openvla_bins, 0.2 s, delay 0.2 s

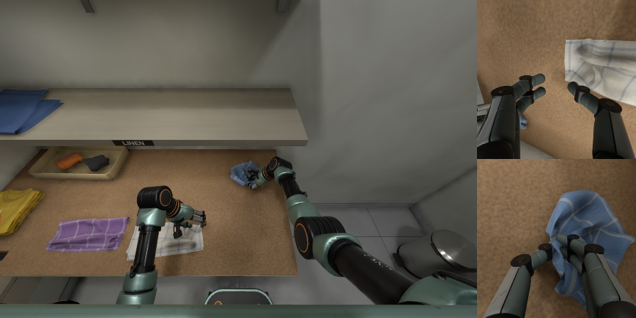R 54 119 901, -48 37 80, 16 -86 49, 0, tips 0 -4 146, 12 7 147, -12 7 148. L -165 248 689, 30 58 76, -94 29 15, 34, tips 0 26 146, 12 -26 147, -12 -25 146. Base. Head 0 50. Camera 1593, 0 -64 -77

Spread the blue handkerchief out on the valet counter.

128 128 129 128 128 128 0 128 128 128 128 128 128 128 128 128 128 128 128 128 128 128 70 128 128 128 128 128 128 128 128 128 128 128 128 128 128
